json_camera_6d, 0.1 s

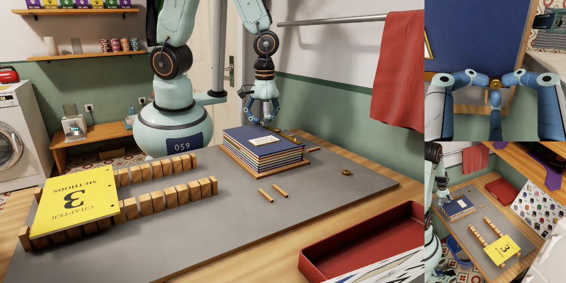R 170 -59 836, 4 92 40, 2 -40 92, 23, tips 0 -19 132, 18 9 132, -16 11 132. Base. Camera 363, -4 -92 -40
{"arm": {"position": [0.170, -0.059, 0.836], "rotation": [-0.999, 0.031, 0.032, 0.017, -0.397, 0.918], "gripper": 0.023, "thumb": [0.000, -0.019, 0.132], "index": [0.018, 0.009, 0.132], "middle": [-0.016, 0.011, 0.132]}, "base": [0.000, 0.000, 0.000]}

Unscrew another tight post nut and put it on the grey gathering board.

{"arm": {"position": [0.170, -0.058, 0.836], "rotation": [-0.861, -0.170, 0.479, 0.507, -0.360, 0.783], "gripper": 0.025, "thumb": [0.000, -0.020, 0.133], "index": [0.018, 0.010, 0.133], "middle": [-0.018, 0.011, 0.133]}, "base": [0.000, 0.000, 0.000]}
